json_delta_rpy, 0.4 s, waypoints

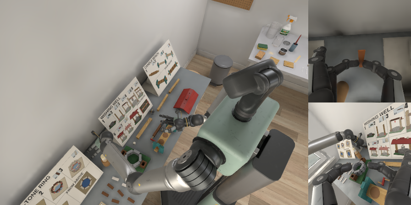R 397 -2 221, 64 75 -13, 63 -62 -47, 33, tips 0 -26 129, 23 102 129, 0 25 131, -23 103 129. L 675 306 54, 42 11 -90, 7 -99 -8, 6, tips 0 15 129, 23 -85 142, 0 -8 131, -23 -90 140. Base. Camera 53 486 1295, 38 -45 -81, -76 -65 1

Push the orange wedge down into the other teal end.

{"right": {"position": {"x": 0.2, "y": -0.1, "z": -0.2}, "thumb": {"thumb_x": 0.0, "thumb_y": -0.3, "thumb_z": 0.1}, "index": {"index_x": 0.0, "index_y": 0.1, "index_z": -0.1}, "middle": {"middle_x": 0.0, "middle_y": 0.1, "middle_z": -0.1}, "ring": {"ring_x": 0.0, "ring_y": -0.1, "ring_z": 0.1}}, "left": {"position": {"x": -7.0, "y": -0.2, "z": 67.0}, "rotation": {"roll": 0.8, "pitch": -4.6, "yaw": -0.8}, "grip": 0.00, "thumb": {"thumb_x": 0.0, "thumb_y": -3.1, "thumb_z": -1.6}, "index": {"index_x": 0.0, "index_y": -2.6, "index_z": -1.8}, "middle": {"middle_x": 0.0, "middle_y": 4.5, "middle_z": -2.6}, "ring": {"ring_x": 0.0, "ring_y": -5.4, "ring_z": -3.6}}}
